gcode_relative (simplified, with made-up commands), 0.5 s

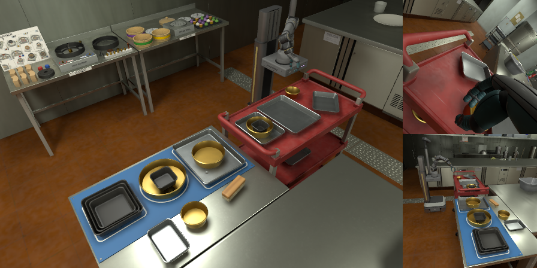R 429 -352 997, 0 0 -100, 100 0 0, 24, tips 13 21 104, 17 58 106, 3 58 105. Base. Camera 1538 -1880 1990, -63 41 -66, 58 81 -5

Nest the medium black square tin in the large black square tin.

G91 G1 X-57.2 Y4.2 Z-79.7 A0.0 B-2.2 C0.0 S24.6
